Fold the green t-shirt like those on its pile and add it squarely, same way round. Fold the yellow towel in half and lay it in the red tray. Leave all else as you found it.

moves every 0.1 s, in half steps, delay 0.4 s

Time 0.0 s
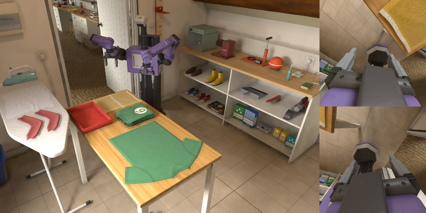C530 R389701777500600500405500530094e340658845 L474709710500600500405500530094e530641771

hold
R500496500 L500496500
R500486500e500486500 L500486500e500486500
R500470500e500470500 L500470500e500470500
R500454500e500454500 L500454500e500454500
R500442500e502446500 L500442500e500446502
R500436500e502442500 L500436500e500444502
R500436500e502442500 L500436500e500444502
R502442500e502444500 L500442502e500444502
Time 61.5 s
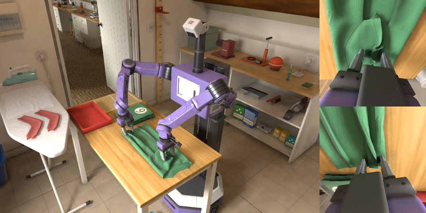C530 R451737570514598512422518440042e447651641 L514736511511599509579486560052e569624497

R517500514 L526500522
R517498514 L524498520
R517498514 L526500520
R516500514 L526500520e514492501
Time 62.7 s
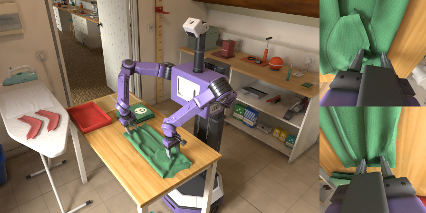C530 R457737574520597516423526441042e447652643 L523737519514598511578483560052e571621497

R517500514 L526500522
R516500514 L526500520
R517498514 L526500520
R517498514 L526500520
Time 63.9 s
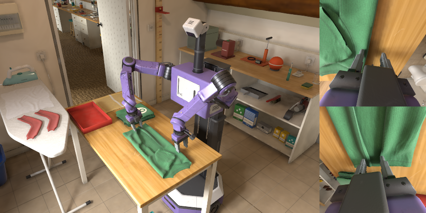C530 R466735581519597515423524441042e447649650 L535735529513599510578484560049e575614502

R511456515494500509500 L505458515497500505500
R508468512494500507500 L504470511497500503500
hold
hold
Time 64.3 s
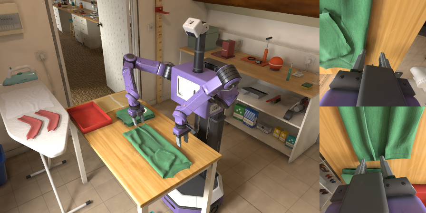C530 R468727584513599510422516440042e448646657 L536727531508599506579489561042e581609505

L498500500
hold
hold
R503500503500506500500 L487500495500506502500
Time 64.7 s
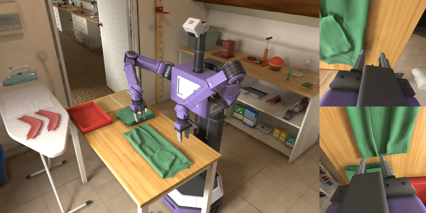C530 R470721586508599506421510440042e450643661 L537721534506600505579493561042e586605508

R507500504500512502500 L471500490500512502500
R509502504500520502500 L456500487500518502500
R511502506499524504500 L450500485498522502500
R513504507497526503500 L446500486497526503500
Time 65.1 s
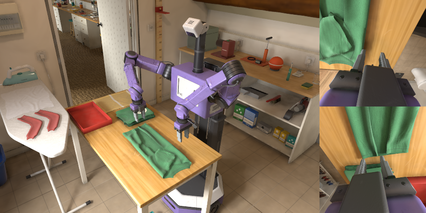C530 R469721586508599506421510440042e450643661 L537721534506600505579492561042e586605508

R514502509497528503500 L441498488497528503500
R514504509497530503500e502502511 L437500491499530504500
R514504509497532505500 L432500492499532504500
R515506507497534505500 L429500495499534504500
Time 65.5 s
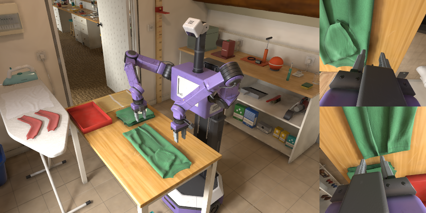C530 R471722587507600505415509447042e450642662 L531721532505600504584493553042e583607506

R515506507497536505500 L427500499497536505500e457528491
R514506509499536506500 L426500503497538505500
R512506509499538506500 L423500506497538505500
R513506507497538505500 L420500510497538505500
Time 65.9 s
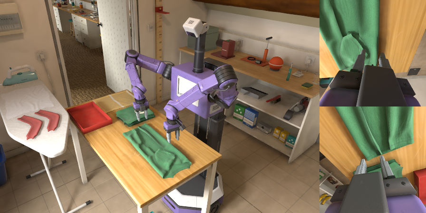C530 R473722588505600503407506462042e451641664 L520721530504600502592496538042e576611505

R511508506497540505497 L417500513497540505500
R509508506497540505500e502496500 L419500516497540505500
R505508505497540505500 L418500519499542506500
R505510503497540503500 L418500521499540506500
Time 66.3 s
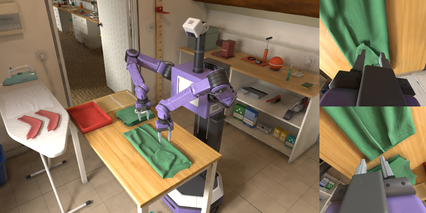C530 R476723589502600501401502483042e451640665 L508721530502600500599498517042e568615504

R506510501497540503500 L417500523499540504500
R504510501496540501500 L418502530497540503500
R504512501496540501500 L421506534498540502500
R504514501496540499500e499500496 L423512543498540502500
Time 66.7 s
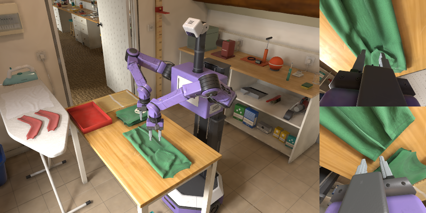C530 R477725590498600499400499507039e452639665 L494721533499600498600501494042e559621505

R504514501498540502500e495504493 L426516550498540502500
R504514501498540500500e497502493 L429520554498540502500
R504514501496538501500 L433522557498538502500
R502514500496536501500 L436524562498536500500
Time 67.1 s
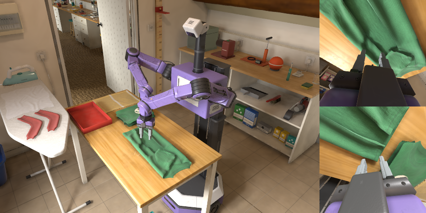C530 R478727590497600497405498530039e452638664 L480722537497600498595502470042e549627509

R502514500496534501500 L440526563498534500500
R502514500498532500500 L441526565500532502500e452556551
R502514500498530500500 L446526562500530502500e458554552
R500512500498528500500 L450524561500528502500e464552554
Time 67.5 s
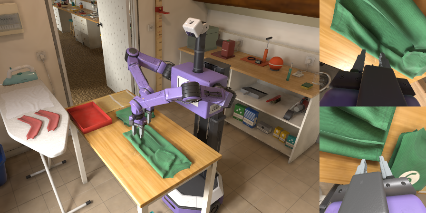C530 R478729591496600496414498552039e452638663 L468725546497600497586501449042e539635516

R500512500498526502500 L455522558498526502500e465550560
R500510502498524502500 L460520553498524502500
R500510500498520500500 L465518548498520502500
R502506500498514500500 L477512532500514502500
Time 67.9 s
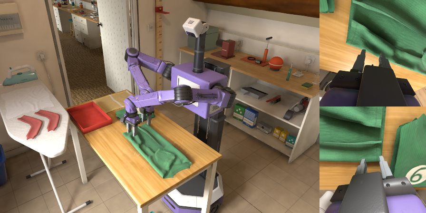C530 R479732591494600496426499567039e452637661 L458729557497600497574501433042e531644525

hold
hold
hold
L500500500
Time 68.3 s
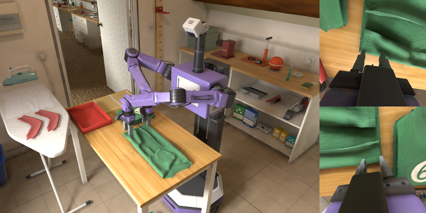C530 R478733591493600495436499577039e451637659 L451733566496600496564500423042e526652535

hold
R498506500 L500506500
R498514498502500498500 L500514500500500498500
R498522498 L500522498
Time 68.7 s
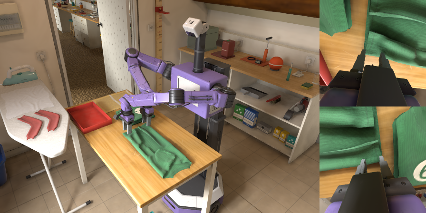C530 R479734591493600495439500579039e451637659 L449734568495600497561500421042e525654537

R498528498503500497500 L498528498
R498530498503500497500 L498532498502500498500
R500528498 L498532498
R500524500 L498526498500500498497
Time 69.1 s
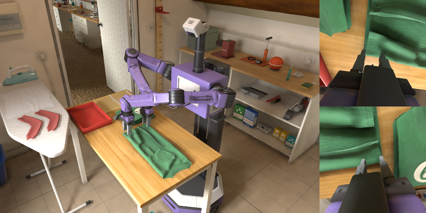C530 R478735591493600495439500579039e451637659 L449735568496600497561500421042e525654537

R500516500500500498500 L500518498500500498509
R500512500
R500510500 L500508500
R500508500 L500506500
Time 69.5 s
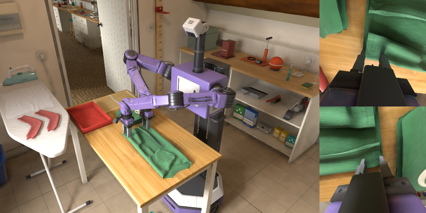C530 R478740590495600497439500579039e450639656 L449740568497600498561500421042e524658538

R500506500
hold
hold
R500504500
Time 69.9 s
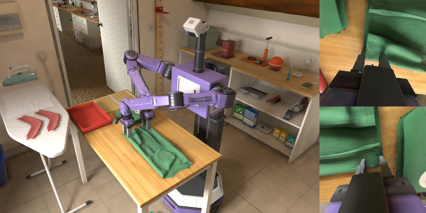C530 R478740590495600497439500579039e450639655 L449740568497600498561500421041e524659539

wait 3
R500506502500500500497 L500508498500500500496
R500506500
R502506498500500500495 L503506497500500500495
R503506497 L503506495
R503504497500500498495 L503506495498500498495
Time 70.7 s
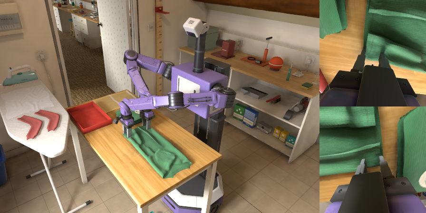C530 R478740590496600497439500579039e450639655 L449740568497600498561500421041e524659539

R503506497 L503506495
R503506497500500498496 L503506495498500500495
R503506495 L504506493500500500500
R503506495500500500495 L504506493500500500495
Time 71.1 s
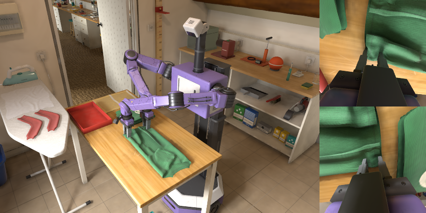C530 R479740590495600497439500579032e450639654 L449740568497600498561501421032e524658538

R503506495 L504506493
R503506495500500500495 L503506495500500500495
L503506495
R503504495500500500495 L503506495500500500496
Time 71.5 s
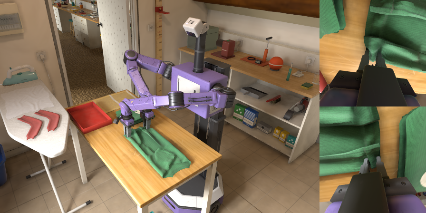C530 R479740590496600497439500579023e450639654 L449740567497600498561500421023e524658538

L503506495
R501506494500500500496 L503508495500500498496
R501506494 L504506493
R501506494 L504506493
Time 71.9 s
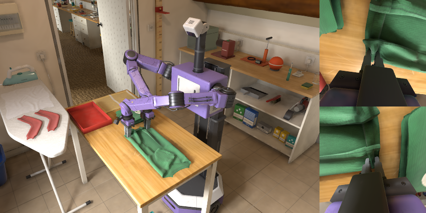C530 R480740589495600497439500579015e450639652 L450740566497600498561500421014e525657536

R501506494 L504508493
R503506495
L503506495
hold
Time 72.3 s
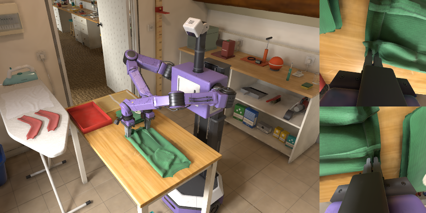C530 R480740588495600497439499579008e450638651 L451740566497600498562500421008e525657536

hold
L500508498
R500504498
hold
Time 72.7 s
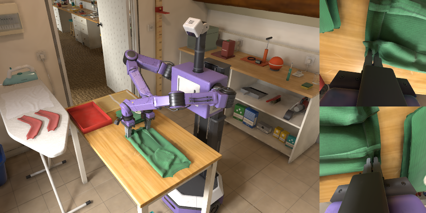C530 R481740588495600497439499579008e450638650 L451740565497600498562500421008e525657535

R500506498
L500506498
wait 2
R498496498 L503498497
R500486498 L503488497
R501476496498500498500 L503476495
R503468497 L501466496
R503462497 L503460497500502502500
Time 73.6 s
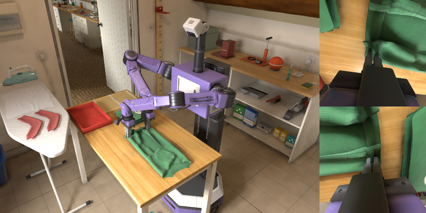C530 R481740587495600497439499579008e450638650 L451740565497600498562500421008e525657535

R503458497 L503458497
R503454497e508482518 L503454495
R503452497e508484520 L503452495
R503450497 L503448495
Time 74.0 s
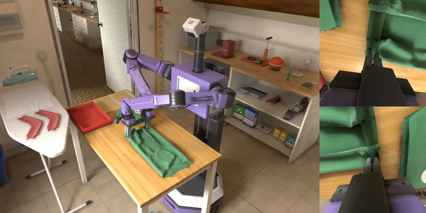C530 R481736587496600497439500579008e451636652 L451736564498600498561500421008e525654534

R503448497 L505446497
R503444495 L505444497
R503442497 L505442495
R505442495500500498500 L503442495
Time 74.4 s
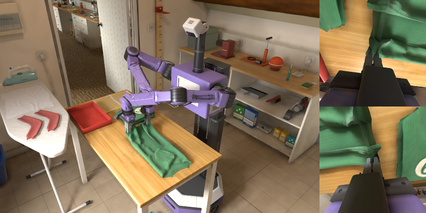C530 R481728586496600496439500579008e452633655 L452728563497600498561500421008e527649532

R505442495e513482517 L505442495
R506442493e513482515 L505440495
R504442493e514482511 L506440493
R506442491e515478507 L506442491
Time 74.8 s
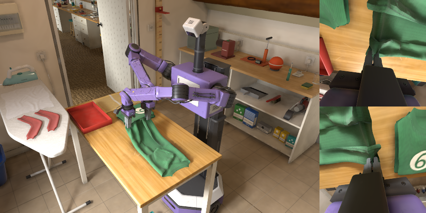C530 R482719586496600496439501579008e455629658 L452719563497600498561500421008e528643531

R508444490502500502500e516474499 L508444490
R514444484503500503500e519470490 L514446484502500500500
R517446479 L517446479
R520454474503500503500 L522454474503500503500
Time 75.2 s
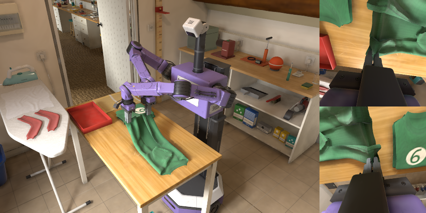C530 R482709585497600496439501579008e457625660 L453709562497600498561500421008e530638530

R523464470503500503500 L522462472503500503500e529480461
R525476469503500503500 L525476470503500503500
R525486469503500503500 L525484469503500503500
R525492469 L526492467
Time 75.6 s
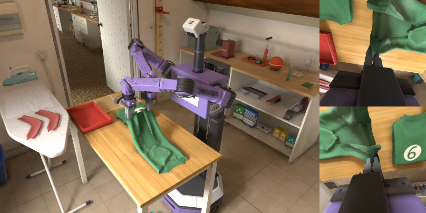C530 R484699582496600498439499579008e460621659 L455700559496600499561501421008e533633528

R526496467504500501500 L526494467504500501500
R526496467e510488451 L526496467
R526498467502500500500e510492453 L526498467502500500500
R525498470502500502500e511494459 L523500468502500500500
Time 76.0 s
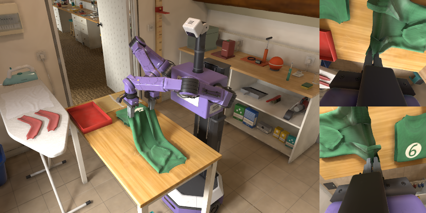C530 R489695577494600500439496579008e463615652 L459695554494600501561504421008e538630521

R522500474 L522500474
R516498483 L516498483502500500500
hold
hold
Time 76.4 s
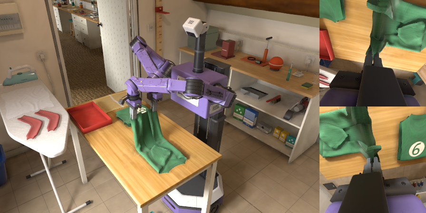C530 R493695571493600502439494579008e466613644 L464695548494600502561506421008e543628515

hold
hold
hold
hold
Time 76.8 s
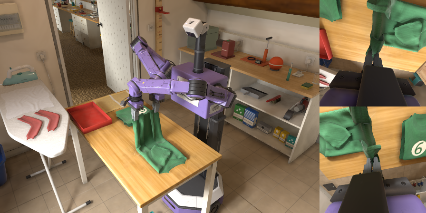C530 R495695568492600502439493579008e467612639 L466695545493600503561507421008e546628511

hold
Re488512498 L500500500
Re468534497
Re452556494
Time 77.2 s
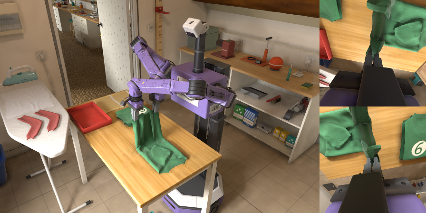C530 R495694568492600502439494579008e467612639 L466695545493600503561507421008e546628511

Re446570493
Re449576491
Re453578490
R500500498e462572486 L503500497
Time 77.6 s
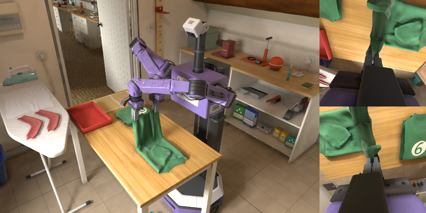C530 R495694568492600502439494579008e465614639 L466694545493600503561507421008e546628511

R508500490e480546477 L509498488500500502500
R515498477502500500500e497520465 L515498477502500502500
R525498469503500503500e512498453 L521496468
R528496463e519490447 L527496461503500503500
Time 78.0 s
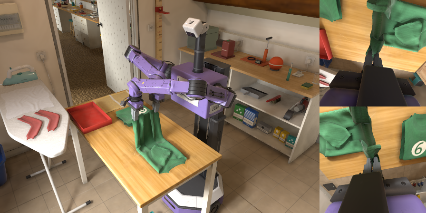C530 R495694568493600502439494579008e457626638 L466695545493600503561507421008e546628511

R531498460503500503500e524488444 L529498459503500503500
R531498458504500501500e527490442 L531500458503500503500
R531504458504500501500e529494441 L531506458505500503500
R532512456503500503500e529498441 L530512455505500503500
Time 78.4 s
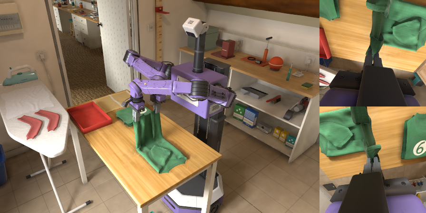C530 R498694565492600503439492579008e455631633 L468694541492600504560508421008e549627508

R532526456503500503500e530506437 L530528455507500504500
R532540456505500503500e528514436 L532540456507500506500
R532546456503500503500e530520435 L532548456507500506500
R532550456503500503500e530524437 L532548456507500506500
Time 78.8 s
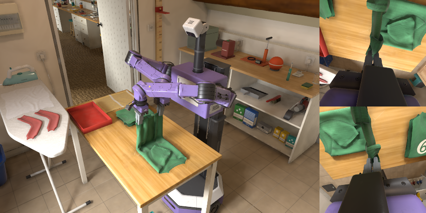C530 R503694557491599506439490579008e459629623 L473695534490599506560511421008e556628502

R532548456503500503500e533526440 L532548456507500506500
R532548456503500503500e535528440 L532548456507500506500
R532548456503500503500e537530442 L532550456509500506500
R532550454e538532445 L532550454509500506500
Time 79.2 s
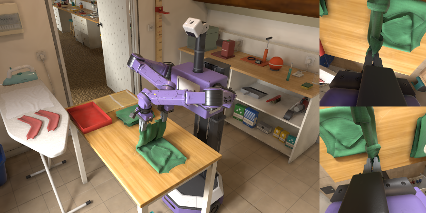C530 R508701550489599509440486578008e464631612 L479701526487599510560516422008e563632495

R532550456502500502500e540534447 L530550455509500506500
R532550456502500502500e541536450 L530548457507500508500
R530550457503500505500e539546453 L529548459507500508500
R529548459e538550455 L529548459507500506500
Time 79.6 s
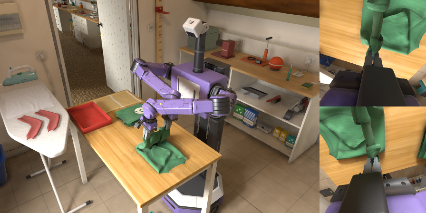C530 R513709542487598512440483578008e470636602 L484709519484598515559522422008e571637489

R527548461502500502500 L527548461507500506500
R524546462502500502500 L524546462507500506500
R524544466502500502500 L524544466507498506500
R523542468502500502500 L523542468507500506500
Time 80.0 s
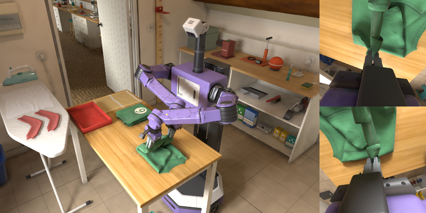C530 R519718534485598514440480578008e477642593 L489718511480596519558528424008e579644484

R520540472502500502500 L521538470505500505500
R518538473502500502500e536540477 L518536473505500505500
R517532477502498502500e526550483 L515532477505500503500
R514528481e517566487 L514528481503500503500e509514498
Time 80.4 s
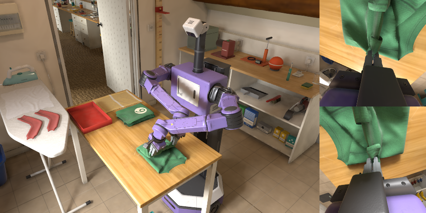C530 R523725528484598515441478578008e484649586 L493726505477594524558533425008e585650481

R509518488e511552494 L509518488e515516497
Re500532498
R500502498500500500500
L500500500500500500500
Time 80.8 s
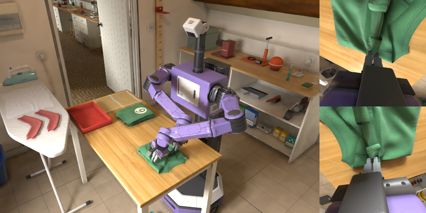C530 R526732523483597517441476577008e490655582 L496732500475593527557537426008e589654480

hold
hold
hold
hold
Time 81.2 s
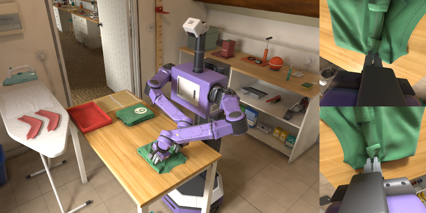C530 R527733522483597517441476577008e491662581 L497733499474593527556537426008e591656480

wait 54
R502498498497500497504 L502498498497500497504
R503496495493500496521 L505496495493500494521
R506496493489502494500 L507494495488500489500
R504496493488502491510 L509494496484500486510
R504498493488500489500 L507496495481500484500
R503498495486500489505 L507498495481500484505
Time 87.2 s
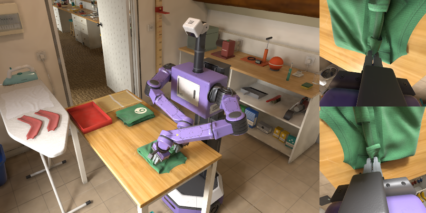C530 R527733522483597517440476577012e491662581 L497734499474593527557537426010e591656480

R503500497484500486500 L505500497479500483500
R502500498483500486505 L502500498477500483505
R500500500483500486500e458514524 L502502500477500483500
R498500502483500486505 L500500502477500483505
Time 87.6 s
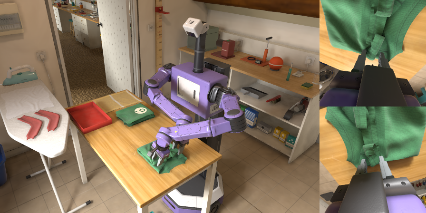C530 R528733521487599510440484579039e488662583 L499733498481596519559527424039e588653481

R496500501483500486500 L499502504477500481500
R495500503484500486504 L497500505477500483504
R493502505486500489500 L496500507479500483500
R494502507486500489500 L496500509481500486500
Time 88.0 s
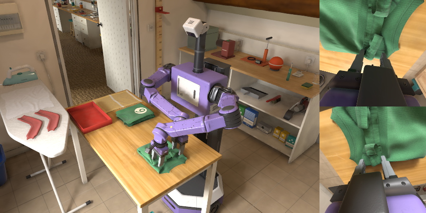C530 R528733520495600501439496579049e481663586 L499733498490599507561511421049e582648482

R494502507488500491500 L494500509484500488500
R494500507490500492500e472516525 L494500509486500489500
hold
R497500503497500497503 L497500503495500497503
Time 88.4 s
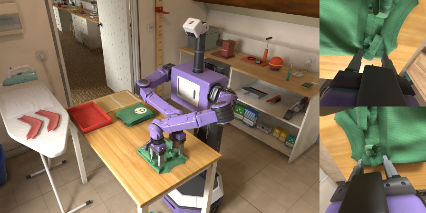C530 R527733521502600491439509579058e475665591 L499733499501600494561495421058e574644485

L500500500
L502500500500500500500
hold
L500500500
